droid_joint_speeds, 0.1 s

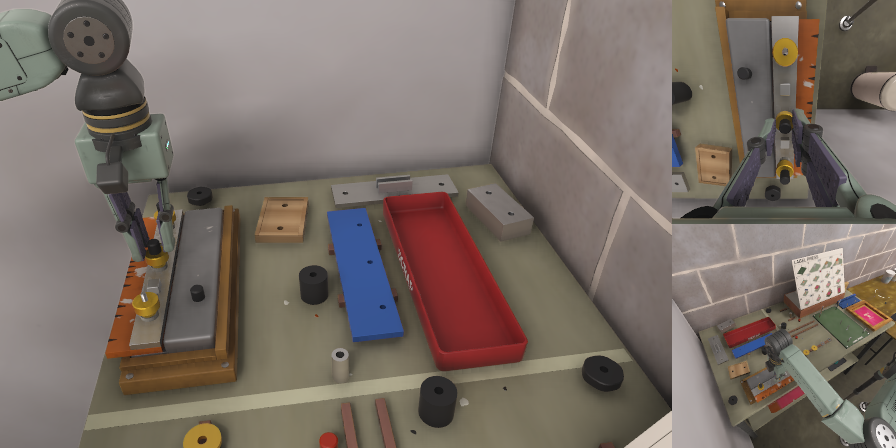R joints -50 103 78 94 76 101 97, 743 6 93, 0 0 -100, -58 82 0, 20. Torso joints 619. Base. Camera 391 -442 484, 71 39 -59, 47 -88 -3

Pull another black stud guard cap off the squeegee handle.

[0.00, -0.02, 0.02, 0.01, 0.02, -0.02, 0.00, 0.83, 0.000, 0.000, 0.000, 0.00]
